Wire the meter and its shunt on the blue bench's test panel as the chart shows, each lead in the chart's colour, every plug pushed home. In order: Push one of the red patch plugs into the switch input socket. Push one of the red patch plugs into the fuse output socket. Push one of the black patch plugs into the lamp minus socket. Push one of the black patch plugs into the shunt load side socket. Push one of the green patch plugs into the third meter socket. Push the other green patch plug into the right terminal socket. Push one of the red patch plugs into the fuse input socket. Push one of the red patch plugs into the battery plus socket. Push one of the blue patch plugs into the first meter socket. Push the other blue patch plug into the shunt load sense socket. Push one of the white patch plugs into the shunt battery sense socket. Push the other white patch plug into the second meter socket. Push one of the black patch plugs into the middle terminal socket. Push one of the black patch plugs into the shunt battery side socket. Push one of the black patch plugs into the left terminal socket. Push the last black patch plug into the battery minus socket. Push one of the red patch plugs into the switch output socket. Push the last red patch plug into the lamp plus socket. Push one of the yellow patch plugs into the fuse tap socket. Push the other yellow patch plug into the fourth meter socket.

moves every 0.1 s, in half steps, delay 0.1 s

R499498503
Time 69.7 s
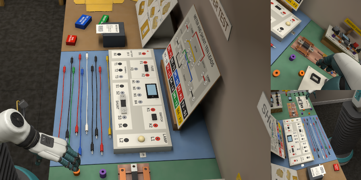C544 R451736412500600500600500506096t515488623i521606624m504606625r487607622l472604602e369641375

R499492503
R499478503e496486498
R499462503e496470498
R499456503e499460498
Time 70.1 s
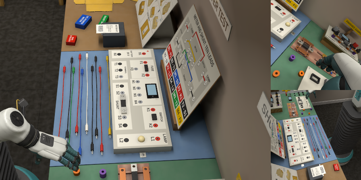C544 R451734412500600500600500506096t515488623i521606624m504606625r487607622l472604602e369641375

R497468502e501470497
R497486502
hold
hold
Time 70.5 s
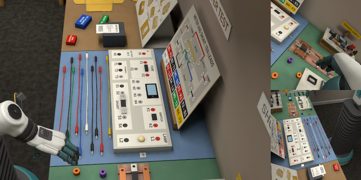C544 R451728412500600500600500506096t515488623i521606624m504606625r487607622l472604602e369634376

hold
hold
hold
Rm500497500
R499496503i498500500m500480498r500487501l500497502
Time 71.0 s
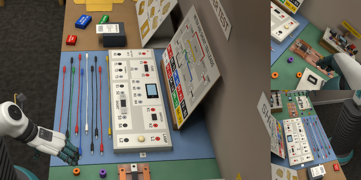C544 R451729412500600500600500506096t515488623i521606624m504606625r487607622l472604602e369634376

Ri496500500m501453483r500460494l502476507
Ri495500500m502444459r502439468l506444494
Rm502460454r503449451l507439465
R499496503i498500500m501484467r502475453l504462454
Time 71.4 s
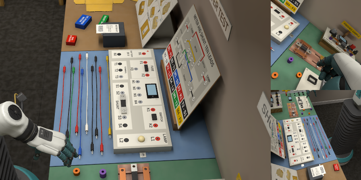C544 R451729412500600500600500506079t515488623i517606624m505559608r487565614l474576609e369634376

Rm501497486r501495474l501490464
Rl500500488
Rr500500497l501500498
Rl501500498 B501502504
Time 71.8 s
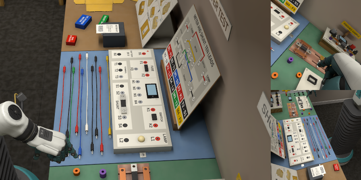C544 R451728412500600500600500506072t515488623i516605624m506543575r490540567l478538562e369634376

Rl501500498 B504507512
B508513524
Rl500501499 B512520535
B515526545
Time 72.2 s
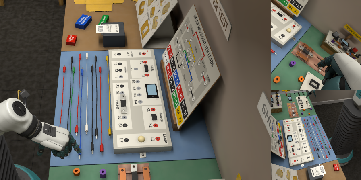C544 R454728419500600501600500510072t515488623i516605624m506543575r490540566l479538561e375634380

B518531555
B521535563
B523540569
B523542573
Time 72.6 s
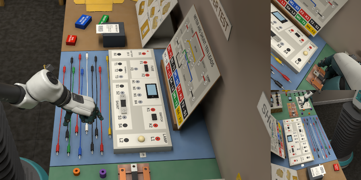C544 R471728454500600500597500526072t515488623i516605624m506543575r490540566l479539560e398634403

B523544577
B524546580
B525546580
B524544578
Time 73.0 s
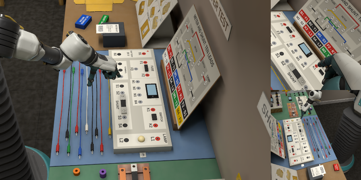C544 R483729507500600500588500547072t515488623i516605624m506543575r490540566l479539560e424634440

B523542574
B522539569
B520535562
B517530554
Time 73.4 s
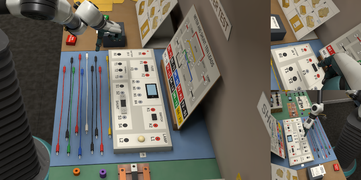C544 R484729561500600500576500565072t515488623i516605624m506543575r490540566l479539560e440634482

B514525544
B512519534
B508513523
B504507512
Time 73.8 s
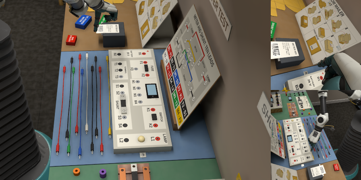C544 R477728593500600500566500575072t515488623i516605624m506543575r490540566l479539560e446635509

hold
hold
hold
hold
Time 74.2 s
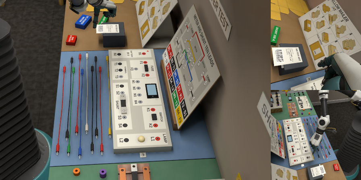C544 R476729598500600500564500577072t515488623i516605624m506543575r490540566l479539560e446635513

hold
hold
hold
hold
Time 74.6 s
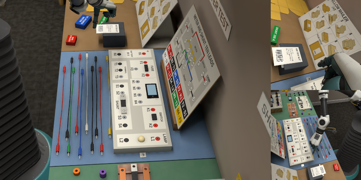C544 R476729598500600500564500577072t515488623i516605624m506543575r490540566l479539560e446634514

hold
hold
R496498500
R494502499501500502500
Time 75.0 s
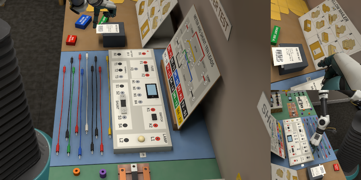C544 R476729598500600500564500577072t515488623i516605624m506543575r490540566l479539560e446634513

R492506498504500502500
R490510495505500504500
R488514491506500506500
R484518489509502506500
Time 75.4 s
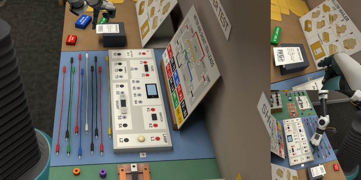C544 R475730597498600502564500577072t515488623i516605624m506543575r490540566l479539560e446636511

R480522487510502508500
R477524486512502509500
R474526485512502509500
R472530485514502510500
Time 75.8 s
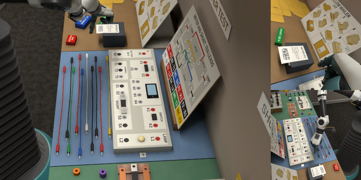C544 R472734595493599508565498576072t515488623i516605624m506543575r490540566l479539560e446645504

R469530484516502511500
R464530484516504511500
R462530484519506512500
R460530485519506512500
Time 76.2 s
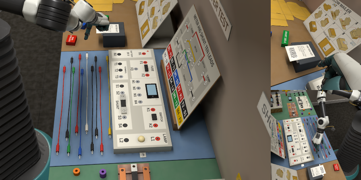C544 R466741592486597519567495574072t515488623i516605624m506543575r490540566l479539560e444658494

R459528488521506511500
R458526489520506509500
R456524490521508508500e443586450
R457522491521510508500
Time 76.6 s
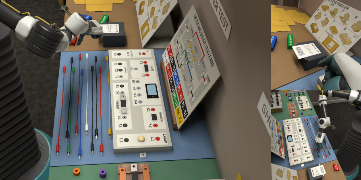C544 R458746589480592533571490570072t515488623i516605624m506543575r490540566l479539560e435675483

R456518494521510508500
R457516496521510508500
R460512497519512507500
R462510495518512506500
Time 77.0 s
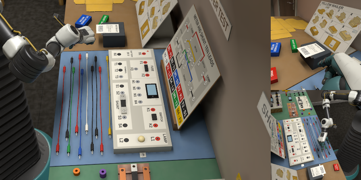C544 R450750587478585547576484563072t515488623i516605624m506543575r490540566l479539560e421692474

R463508497518512506500
R467506500517512504500
R469504500515512502500
R474502500513512502500
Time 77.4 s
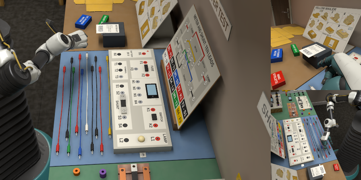C544 R443751586480578559581480554072t515488623i516605624m506543575r490540566l479539560e406704471

R477500500511510503500
R479500501511510503500
R483500503508510502500
R483498503508508502500
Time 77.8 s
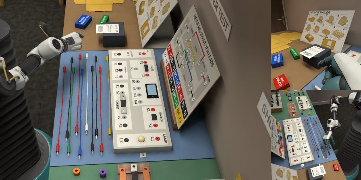C544 R438751586484573567586477546072t515488623i516605624m506543575r490540566l479539560e393711470

R486496504506506501500
R490500504504504500500
R493500504503504501500
hold
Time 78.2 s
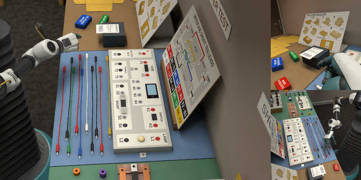C544 R436751585487569571588475541072t515488623i516605624m506543575r490540566l479539560e385715471

hold
hold
hold
R498504501498502501500t500502501i500498501
R496508498497504502500t500512501i500489501
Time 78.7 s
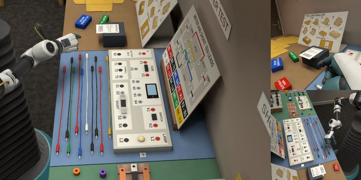C544 R435751585487569571588475540072t515488623i516605624m506543575r490540566l479539560e384716471

R494514494495506503500
R492518491495508503500t500513501i499487498
R493520488493510504500i499487489
R494520487493510504500t500504498i501485483
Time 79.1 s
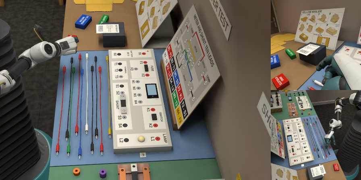C544 R435754583489571570591478536050t515502625i515590624m506543575r490540566l479539560e380717471

R493520488493508504500t500506493i501489486
R493522488492508503500t500510485i501490492
R493522488492510503500t500510483i501490498
R493520488493510504500t501510488i502488500
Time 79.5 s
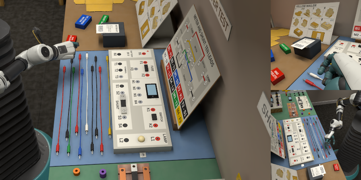C544 R434759579491574567593482532032t516512615i516574608m506543575r490540566l479539560e375718472

R493520488493510504500t501510495i501495500
R494520487493508504500t501511498i500495500
R494520487493508504500t501510499i500498500
R493520485493508504500t501508500
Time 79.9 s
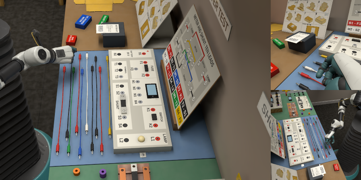C544 R432763576493576564595486526015t517524607i517565608m506543575r490540566l479539560e369719473

R492520486492510505500t500498499i501495498m500500499l500500499
R493520488492510505500t500507496i502487493m500500497r500501498l500500498
R492518491493510504500t500501500i500501500m499500500r500501500l501500500
R493518488492508503500i499504502m500500501
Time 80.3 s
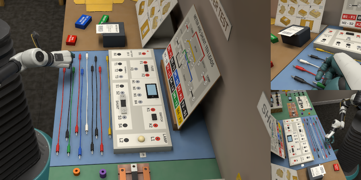C544 R431767572495579561597490521004t517530604i519556604m507543573r490540565l478539559e364720474

R493518488493508504500t500499502r500500501
R493520488493508504500
R493520488493510504500
R493518488493510504500
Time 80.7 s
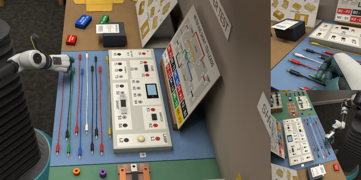C544 R430772569496582558599494516007t517531606i518563607m507543574r490540566l479539560e359721476

R494516490493508504500
R495514492493506504500
R497512495494504501500
R496506498496504500500
